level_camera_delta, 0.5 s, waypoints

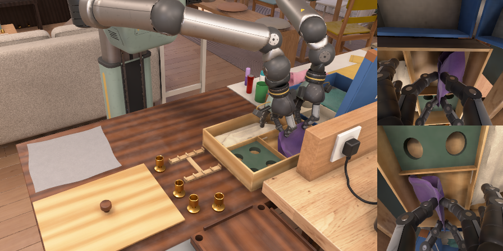R 309 613 900, 25 97 5, -48 8 87, 0, tips 0 -12 146, 23 80 144, 0 5 148, -23 80 144. L 382 612 943, -10 98 -15, 47 -8 -88, 0, tips 0 9 146, 23 -80 144, 0 -9 147, -23 -80 144. Base. Camera 1505, 0 55 84, 100 0 0

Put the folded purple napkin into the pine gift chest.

R492518513505500502500t500508497i500499499m500488494r500500500 L493518513504500502500t500491496i500500500m500513495r500501500 B500500500
